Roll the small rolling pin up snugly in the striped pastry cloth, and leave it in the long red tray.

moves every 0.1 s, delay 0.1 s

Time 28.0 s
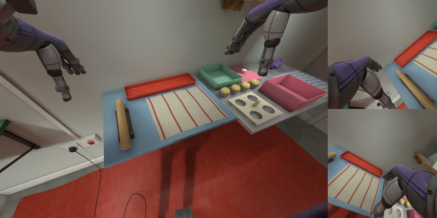C548 R553525320500600500476500597096t515488623i521606624m504606625r487607622e620515274 L445537311500600500524500403096t515512623i521394624m504394625r487393622e390514249

hold
B499498501
B498494502
B496488505
B494482507
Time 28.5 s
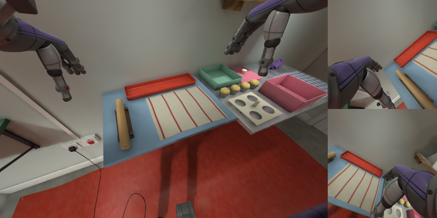C548 R553525320500600500476500597096t515488623i521606624m504606625r487607622e620515274 L445537311500600500523500403096t515512623i521394624m504394625r487393622e390514249

B493477510
B491472511
B490468513
B489466514
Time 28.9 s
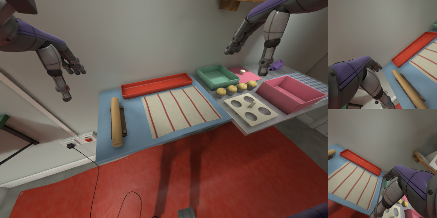C548 R553525320500600500476500597096t515488623i521606624m504606625r487607622e619515273 L445537311500600500523500403096t515512623i521394624m504394625r487393622e389514249

B489465515
B489465514
B489466514
B490467514
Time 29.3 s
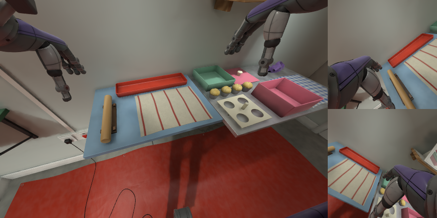C548 R553525320500600500476500597096t515488623i521606624m504606625r487607622e619515273 L445537311500600500524500403096t515512623i521394624m504394625r487393622e389514249

B491470513
B492473511
B493479508
B494484506
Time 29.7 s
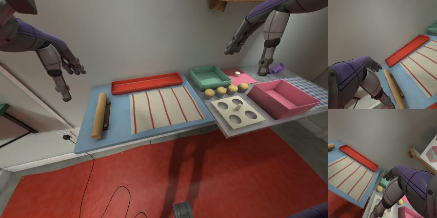C548 R553525320500600500476500597096t515488623i521606624m504606625r487607622e619515274 L445537311500600500524500403096t515512623i521394624m504394625r487393622e389514249

B496490504
hold
hold
hold
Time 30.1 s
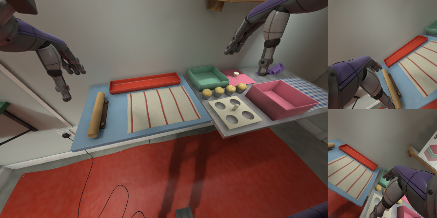C548 R553525320500600500476500597096t515488623i521606624m504606625r487607622e620516274 L445537311500600500524500403096t515512623i521394624m504394625r487393622e390514249

hold
hold
R501504504t500502501i500498501m500498500r500498500 L499503502500496500500t500498501i500502501m500502500r500502500
R500509509t500507501i500493501m500492500r500492500 L496507504501490499500t500493501i500507501m500508500r500508500
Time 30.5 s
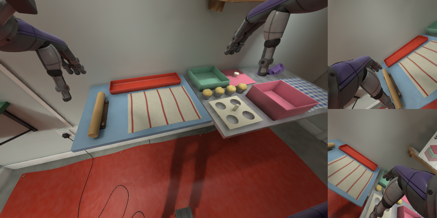C548 R553526320500600500476499597096t515488623i521606624m504606625r487607622e620515274 L445537311500600500524500403096t515512623i521394624m504394625r487393622e390514249

R500516516t500511501i500489501m500488500r500488500 L494513507502482499500t500489501i500511501m500512500r500512500
R501522522t500512500i500487500m500488500r500488500 L493517510502476499500t500488500i500513500m500512500r500512500
R501529529t500512500i500489500m500488500r500488500 L491523512502469499500t500488500i500511500m500512500r500512500e509496514
R501532533t500512500i500489500m500488500r500488500 L489526514503465498500t500498500i500501500m500501500r500506500e511485513
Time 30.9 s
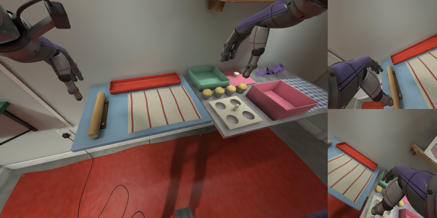C548 R553533328500600500476500597076t515501624i521591625m504593625r488593622e620518274 L442543315502600503552501414076t515499624i521409625m504407625r488407622e392516252

R501534534t500514500i500488500m500488500r500488500 L487526515503463498500t500488500i500506500m500504500r500506500e513480514
R501534534t500513500i500489500m500488500r500488500 L487526515503462498500t500496500i500502500r500502500e518479518
R501534535t500511500i500488500m500488500r500488500 L488526515503462499500t500496500i500504500m500505500r500503500e521479520
R501535535t500509500i500489500m500488500r500489500 L488527514503462499500t500496500i500503500m500502500e523483521
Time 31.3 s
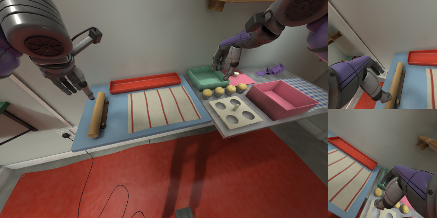C548 R554548343500600500476500597045t515517624i521577626m504577625r488577622e619521277 L437555321502600507589502455062t515490624i521414626m504412625r488413622e398509259

R500534534t500508500i500494500m500495500r500495500 L488526514504465499500t501483499i500510500m500504500e523487520
R500533533t500502500i500496500m500496500r500496500 L488525514504468499500t500498500i500501500m500501500e521495519
R500529530t500503500 L489522513503472498500t499506500m500501500e517506518
R500525526t500505499i500495499m500497499 L491520511502477498500t499510500
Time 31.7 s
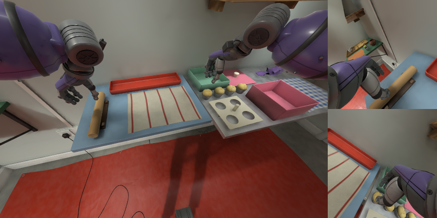C548 R554562357500600500476500597029t515524624i521568626m504569625r488569622e615526283 L431566327498599512600501504051t516483624i521419626m504415625r488415622e407503267

R500518519t500501500i500499500m500499500 L494515508501484499500
R501512512t500500501 L497509505501491500500
Rt500499500 L498504502501496500500
R500501501i500501500
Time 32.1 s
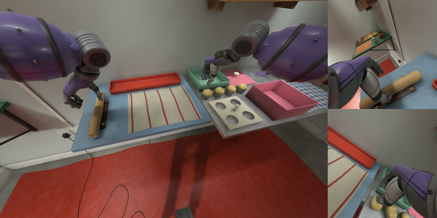C548 R554570365500600500476500597026t515526625i521566625m504567625r488568622e612528286 L429571330497599513597500525060t515490624i521416626m504415625r488415622e411508272

R500500500500500500500 L500500500500500500500
R500500500
Lt500497500i500502500m500503500r500503500
L500504500498500500500t500495500m500501500
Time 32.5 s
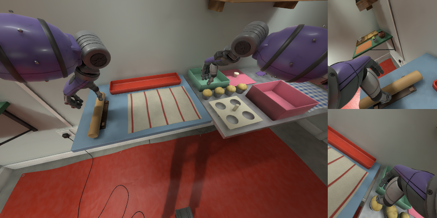C548 R554570365500600500476500597026t515526624i521567625m504567625r488568622e612529287 L429572330497599513597500526060t515490624i521416626m504415625r488415622e411508273

L501509500496500499500t501490500i500505500m500502500
L501517501493499498500t500499500i500501500
L501522501491499498500t500502500m500502500
L501522500493499499500i500499500
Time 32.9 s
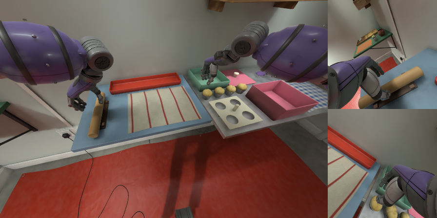C548 R554570365500600500476500597026t515526624i521567625m504567625r488568622e612529287 L429577330499600506596500527051t515485624i521419626m504418625r488418622e413511274

L501521500496500499500
L500518500
L500515500499500500500e503506503
L500511500e502502501
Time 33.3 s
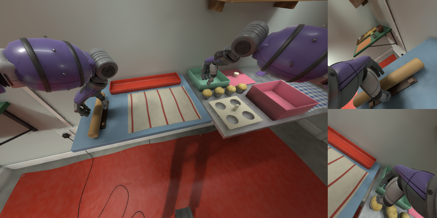C548 R554569365500600500476500597026t515526624i521567625m504567625r488568622e612529287 L429585330500600500596500527053t515487624i521419626m504419625r488418622e415516277

L500507500
L500503500
L500502500
hold
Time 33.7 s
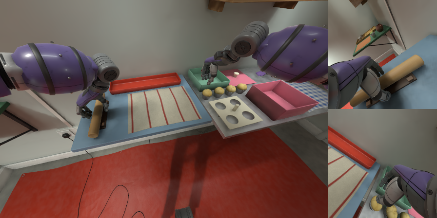C548 R554570365500600500476500597026t515526624i521567625m504567625r488568622e612529287 L429588330500600500596500527053t515487624i521419626m504419625r488418622e416517277

Lt500495500i500505500m500505500r500505500
hold
Lt500495500i500505500m500505500r500505500
Lt500496500i500505500m500505500r500505500
Lt500496500i500506500m500505500r500505500
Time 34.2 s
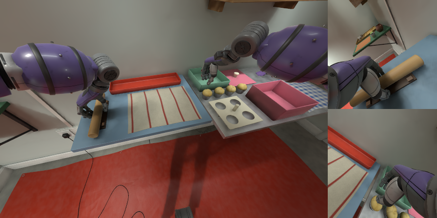C548 R554570365500600500476500597026t515526624i521567625m504567625r488568622e612529287 L429588330500600500596500527043t515482624i521424626m504424625r488423622e416517278

Li500506500m500505500r500505500
Lt500496500i500506500m500505500r500505500
Lt500496500i500506500m500505500r500505500
Lt500496500i500503500m500505500r500505500
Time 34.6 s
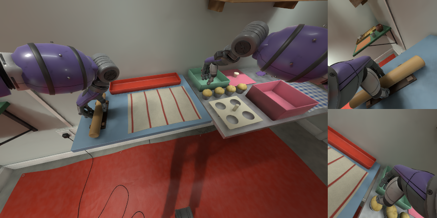C548 R554570365500600500476500597026t515526624i521567625m504567625r488568622e612529287 L429588330500600500596500527033t515478624i521431626m504430626r488430622e416517277

Lt500497499i500503499m500501499r500507500
Lt501490498i500505498m500501499r500501500
Lt501484496i500508497m500503498r500502499
Lt501482496i500508498r500503499
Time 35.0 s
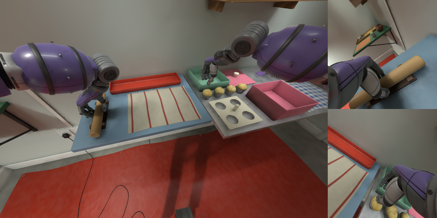C548 R554570365500600500476500597026t515526624i521567625m504567625r488568622e612529287 L429588330500600500596500527031t515478624i521433625m504432625r488432622e416517277

Li500509498m500504499r500503499
hold
hold
L500495500i499509498
L500490500
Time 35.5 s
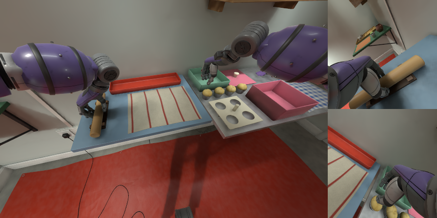C548 R554570365500600500476500597026t515526624i521567625m504567625r488568622e612529287 L429588330500600500596500527030t516477624i521433625m504432625r487432622e416517277

L502482500500501500500
L507477500500504500500
Re500501500 L517476501500510500500e504482500
L527479502500517500500e511475502
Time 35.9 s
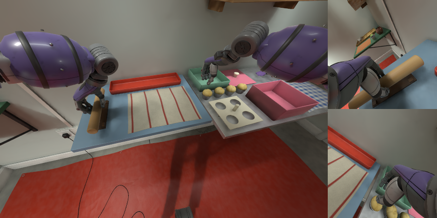C548 R554569365500600500476500597026t515526624i521567625m504567625r488568622e612529287 L431580330500600500597500523030t516477624i521432625m504432625r487433622e416514277

L540485504500525500500e515478504
L550491505500532500500e517485506
L556496505500535500500e519491508
L557498504500536500500t499484497e519493508
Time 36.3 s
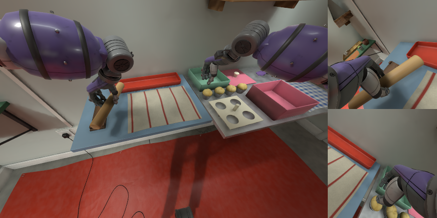C548 R554569365500600500476500597026t515526624i521567625m504567625r488568622e612529287 L450574332499600500598501482030t516477624i521432625m504432625r487433622e421505278

L557502504500537499500e519496508
L558505505500537499500e518504509
L559509505500537499500
L559512505500537499500
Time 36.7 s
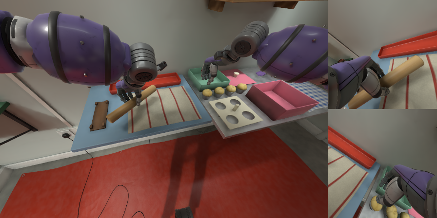C548 R554569365500600500476500597026t515526624i521567625m504567625r488568622e612529287 L475576334499600500574500433030t515477625i521433625m504432625r487432622e430504282

L554513505500534499500
L548515504500531499500e519510508
L536516503501523499500
L525517503501516499500
